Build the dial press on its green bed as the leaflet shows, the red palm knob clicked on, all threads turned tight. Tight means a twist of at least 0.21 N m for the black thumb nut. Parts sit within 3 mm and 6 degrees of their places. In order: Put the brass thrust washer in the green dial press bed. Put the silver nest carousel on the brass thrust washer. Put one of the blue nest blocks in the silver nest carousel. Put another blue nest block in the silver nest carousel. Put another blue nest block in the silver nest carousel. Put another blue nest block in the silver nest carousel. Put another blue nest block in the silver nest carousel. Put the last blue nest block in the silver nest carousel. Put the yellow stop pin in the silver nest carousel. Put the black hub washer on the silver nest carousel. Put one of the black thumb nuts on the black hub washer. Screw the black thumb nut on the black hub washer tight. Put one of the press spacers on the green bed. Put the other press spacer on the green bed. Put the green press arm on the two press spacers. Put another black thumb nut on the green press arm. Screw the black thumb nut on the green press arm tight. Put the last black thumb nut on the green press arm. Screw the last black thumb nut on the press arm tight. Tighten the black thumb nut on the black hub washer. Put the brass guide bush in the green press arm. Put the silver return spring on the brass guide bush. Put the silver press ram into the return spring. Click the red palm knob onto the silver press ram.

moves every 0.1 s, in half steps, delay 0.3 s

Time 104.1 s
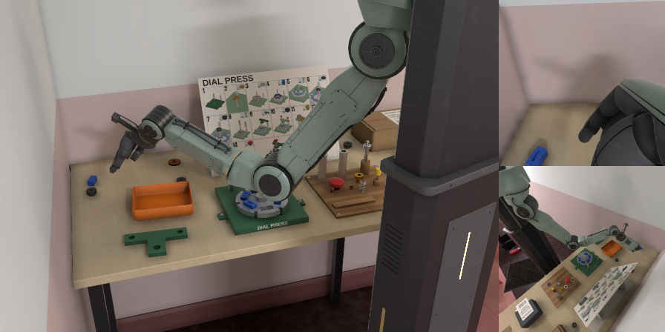C527 R402680603440580499499500600027t520524649i520589650m508552589r487548580e517655537

R492508499500504502500
hold
hold
hold
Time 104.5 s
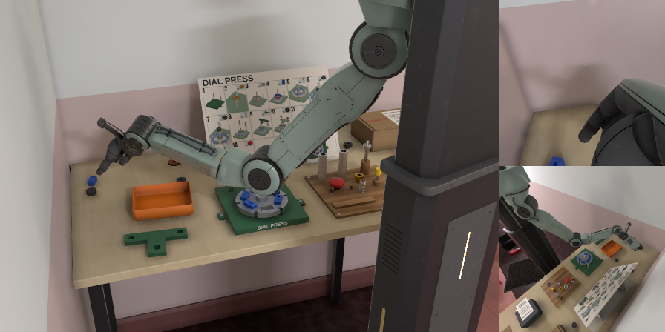C527 R395683604436577506509500600027t520524649i520589650m508552589r487548580e511652537

hold
hold
R500498504
hold
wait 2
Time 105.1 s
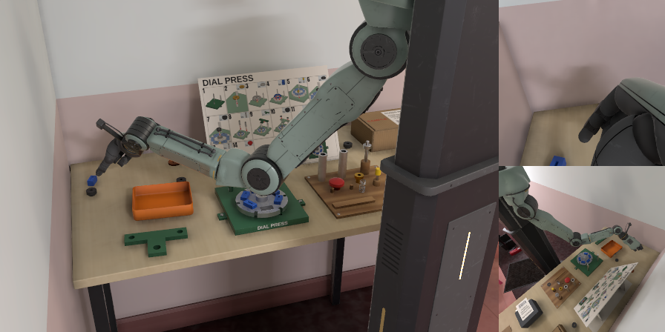C527 R395683604436577506509500600027t520524649i520589650m508552589r487548580e511652537

R488514501
R478528500
R470536501
R466540501500502500500
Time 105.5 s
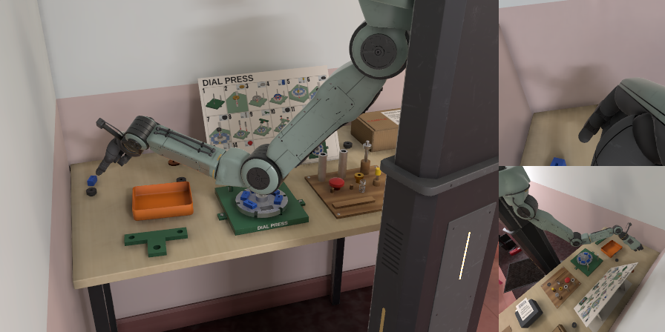C527 R394683605436577506509500600027t520524649i520589650m508552589r487548580e511651537

R472532502
R482522500
R492510501
hold
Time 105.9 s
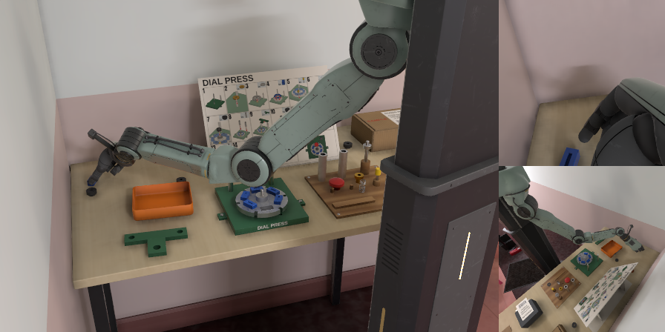C527 R387691605436577506510500600027t520524649i520589650m508552589r487548580e505647538

R502500500
hold
Rt500502500
Rt500505500i500496500
hold
Rt500505500i500496500
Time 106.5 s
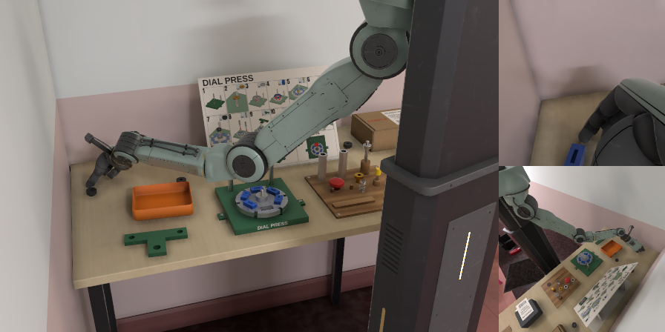C527 R386693605436577506510500599027t520524649i520589650m508552589r487548580e502644539

Rt500504500i500496500
Rt499504500i500496500
Rt499504500i500496500
Rt499504500i500496500
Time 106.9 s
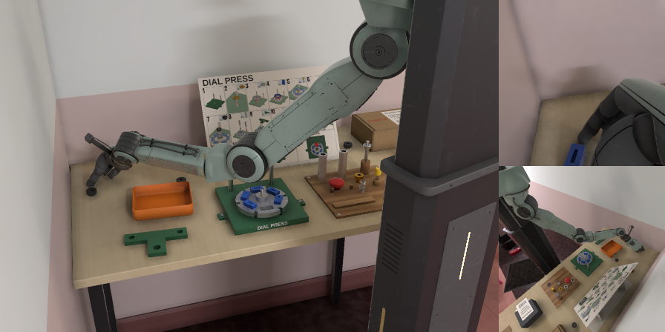C527 R386693605436577506510500599020t520529649i520585650m508552589r487548580e502644539

Rt500503499i500497499
Rt501508498i501492498m500500498r500501497
Rt502513496i502487496m500500496r500500496
Rt502515496i502486497
R500498500i502486497m500500496r500500497
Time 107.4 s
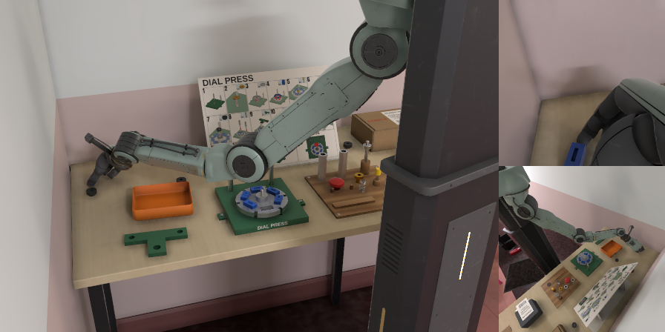C527 R386693605436577506510500599016t519532649i520582650m508552589r487548580e502644539

R500484500m500500496r500500497
R502468500m500500496r500500497
R510462499500504500500m500500496r500500497
R520466496500510500500m500500496r500501497
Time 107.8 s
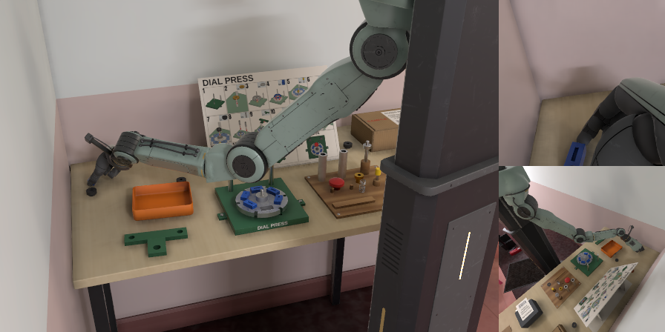C527 R386693605436577506510500599014t520534648i520581650m508552585r487548576e502644539

R537478491500514500500
R549492490500514500500m500500497r500501497
R545504492500512500500
R535508493500510500500m500501498r500501498
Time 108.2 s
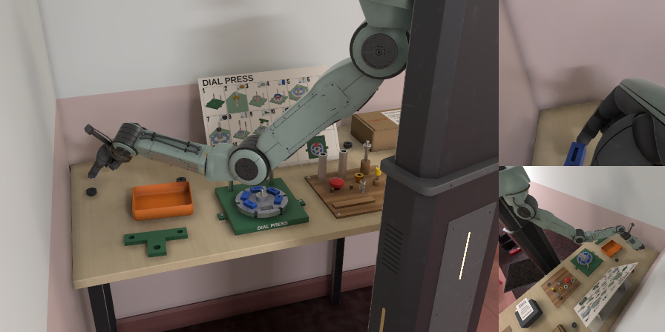C527 R388686605436577509514500599014t520534648i520581650m508553580r487549572e504646538

R518508496500506500500
Rm500501499r499502499
hold
hold
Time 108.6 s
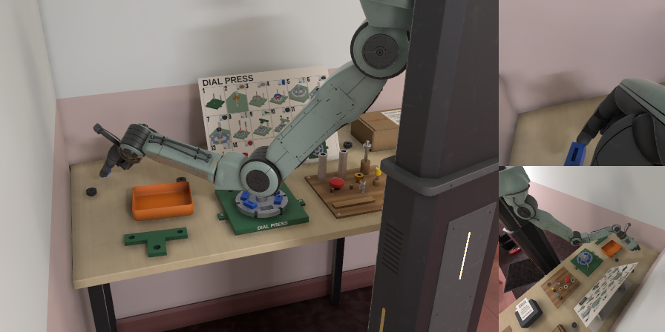C527 R398686603437577515523500597014t520534648i520581650m508553577r487550569e510652534

R500498500
R500492500e498492500
R500480500e498480500
R500468500e500468500
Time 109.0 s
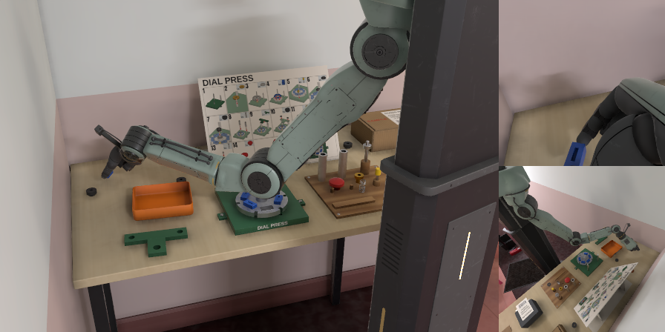C527 R398686603438577515524500597015t520534648i520581650m508554576r486552568e511652534

R500458500e500460500
R500450500e498458500
R500452500e498458500
R502454500e500458500
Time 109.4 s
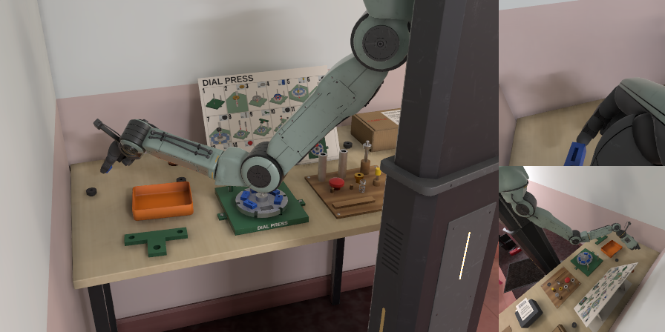C527 R398681603438577515524500597015t520534648i520581650m508554576r486552568e510648534

R502458500e500458500
R500460500e500458500
R500458500e498458500
R500458500e498458500
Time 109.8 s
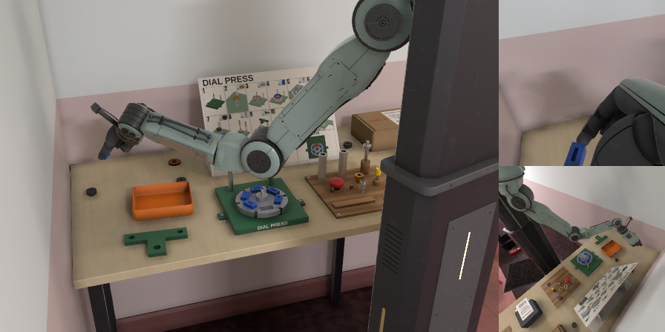C527 R398670603437577515524500597015t520534648i520581650m508554576r486552568e510639534

R500460500e500458500
R500460500e500458500
R500458500e500458500
R502458500e500458500
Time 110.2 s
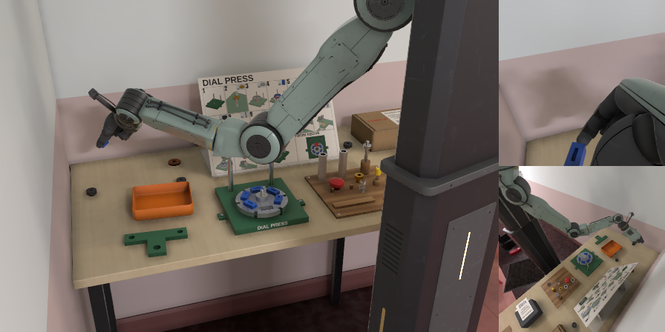C527 R398660603438577515524500597015t520534648i520581650m508554576r486552568e510629534

R502464500e500458500
R500474500e500460500
R500486500
hold
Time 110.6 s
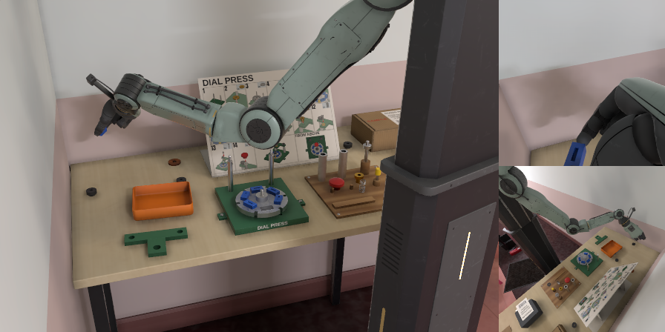C527 R398651603438577515524500597015t520534648i520581650m508554576r486552568e510620534

hold
hold
hold
B496500500
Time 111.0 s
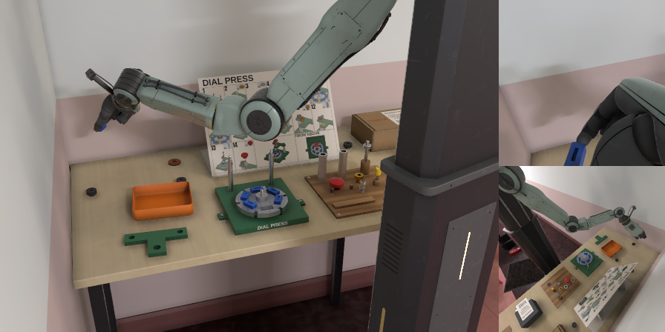C527 R398649603438577515524500597015t520534648i520581650m508554576r486552568e511615534

B486500500
B474500500
B462500500
B454500502
B449500503
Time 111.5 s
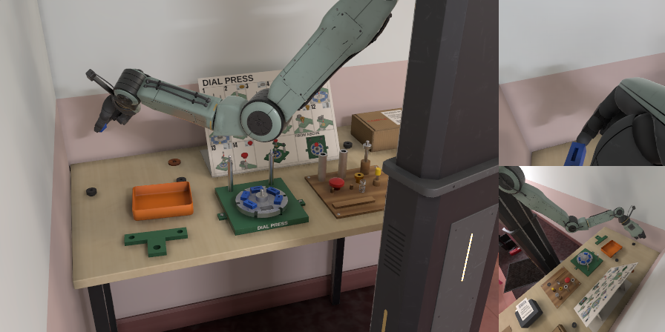C527 R399649602438577515524500597015t520534648i520581650m508554576r486552568e512615532

B448500501
B451500500
B458500499
R495512512 B468500499
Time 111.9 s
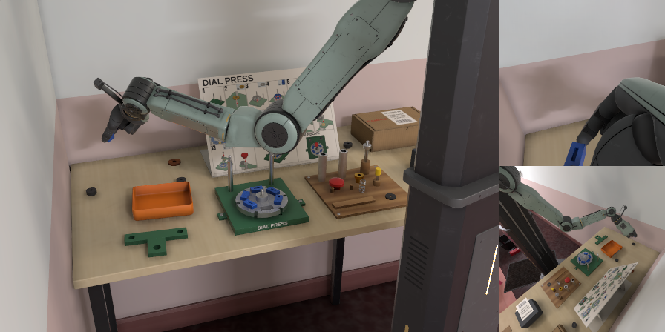C527 R408651587438577514524501597015t520534648i520581650m508554576r486552568e524617514

B481500499
hold
hold
hold
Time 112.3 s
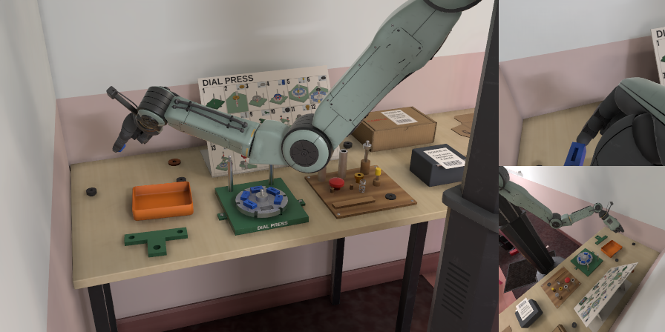C527 R420648568437576515524500597015t520534648i520581650m508554576r486552568e534617497

hold
hold
hold
R519500494500504500500
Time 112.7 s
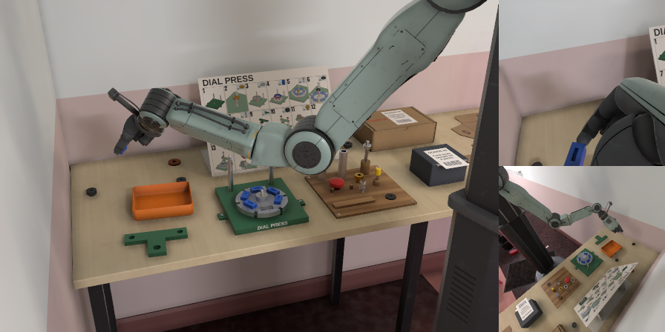C527 R420648567437577515524500597015t520534648i520581650m508554576r486552568e535617495

R533506493500510500500
R551514490500516500500
R568516486500522500500
R584522481500526500500
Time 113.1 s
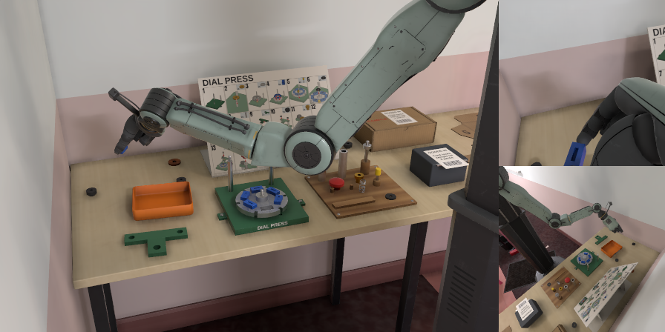C527 R422648567438577516525500597015t520534648i520581650m508554576r486552568e536618495

R594524478500530500500
R598526479500532500500
R598528481502532500500
R596528480502532498500
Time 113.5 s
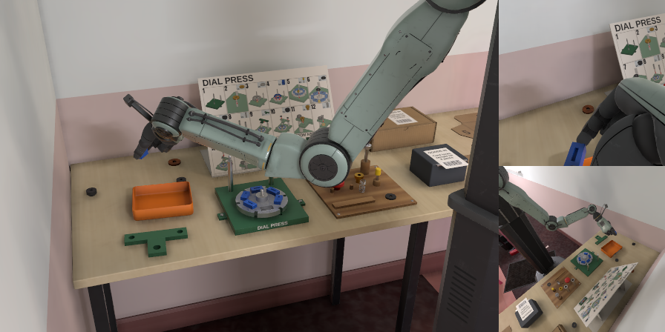C527 R436652564441577525540501592015t520534648i520581650m508554576r486552568e544623491

R596528478500534498500
R598528481500534500500
R596530480500532500500
R596530480500532498500
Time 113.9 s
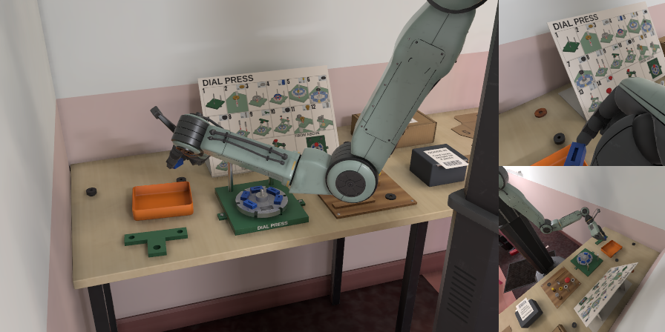C527 R458658561448576539561500579015t520534648i520581650m508554576r486552568e556629485

R596530480500534498500
R596532480498534498500
R594532482498532500500
R586532483500530500500
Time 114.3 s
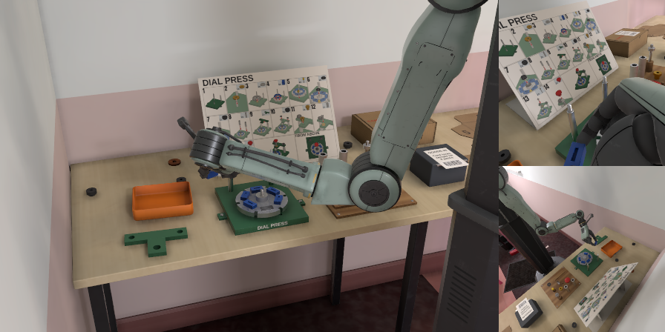C527 R480664557459576551578500562015t520534648i520581650m508554576r486552568e566632482

R576530485500526498500
R563528488500522498500
R549526490500518498500
R531520493500514500500
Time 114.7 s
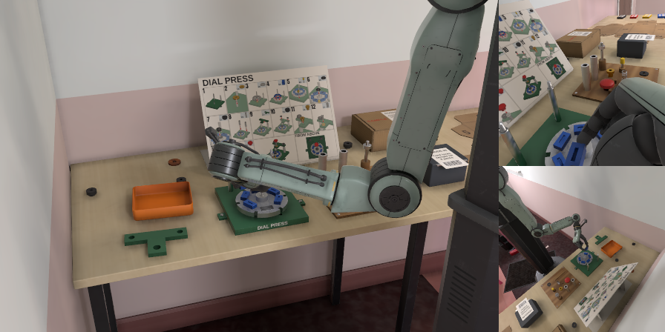C527 R500670553472576559591501542015t520534648i520581650m508554576r486552568e575634480

R517516493500508500500
R508510497498504498500
hold
hold
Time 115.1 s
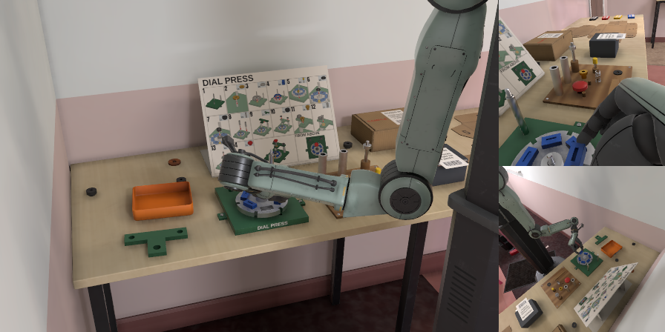C527 R512675552481576562596501529015t520534648i520581650m508554576r486552568e580634479

R500502496
hold
hold
hold
hold
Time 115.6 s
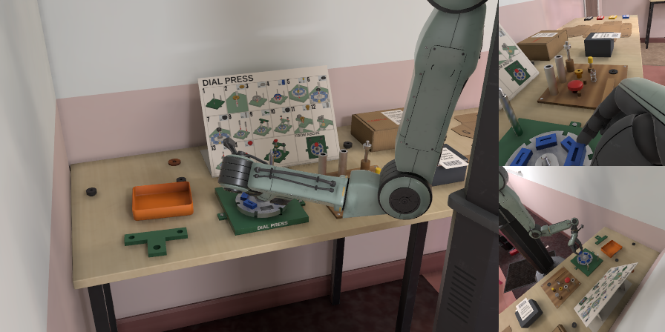C527 R513677551483577562596500527015t520534648i520581650m508554576r486552568e579634479

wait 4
R500500496
R501500494
hold
R502502496
hold
R502502498498500500500
R498504500486502499500
R496506504472502498500
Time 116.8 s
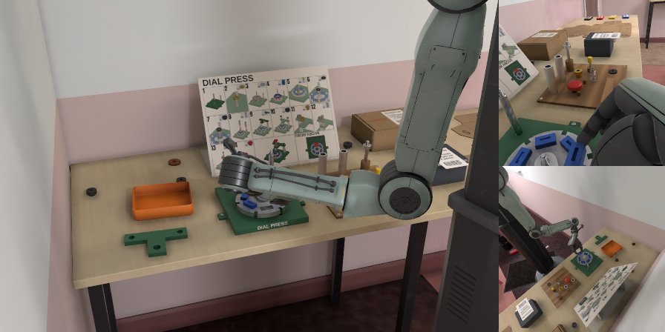C527 R513677551483577562596500527015t520534648i520581650m508554576r486552568e579634479

R495508506468502495500
R496508504468504495500
R498504502480502496500
hold
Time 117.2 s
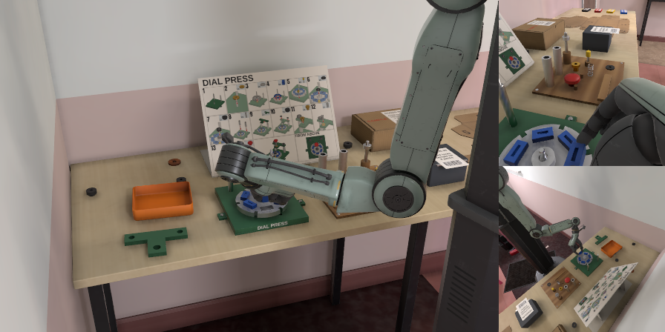C527 R512678551484585550597503526015t520534648i520581650m508554576r486552568e577634480

R502500496500500500500
hold
R500502498
R500510498504502500500
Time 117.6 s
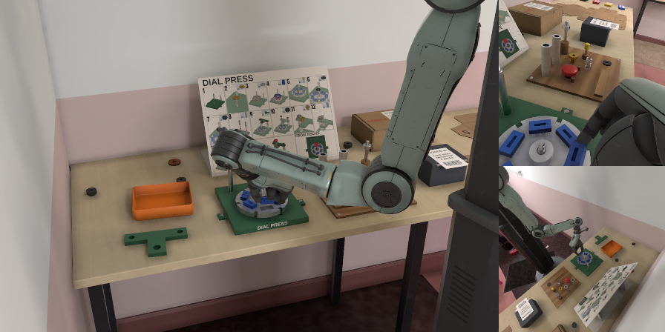C527 R512679552487591540597503524015t520534648i520581650m508554576r486552568e573633483

R500518496
R500518496504502498500
R502516496504502498500
R500510498
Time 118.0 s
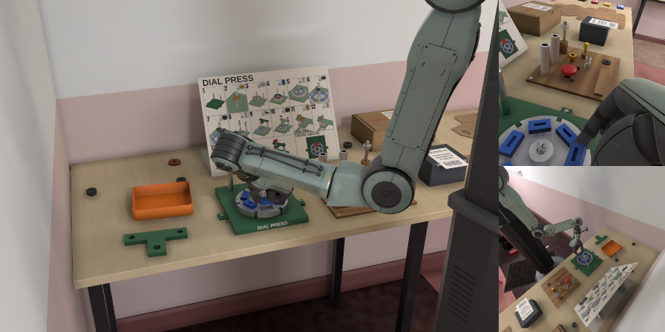C527 R512680551487590541597503523015t520534648i520581650m508554576r486552568e573633483

R500508498
R500506498
R502506496
R502508496
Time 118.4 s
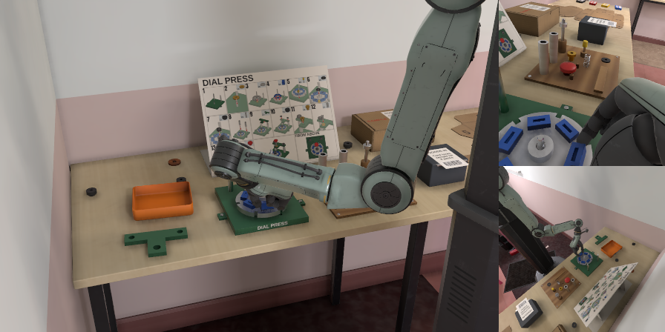C527 R512683551488589543597502522015t520534648i520581650m508554576r486552568e572633483

R502508498
hold
hold
hold
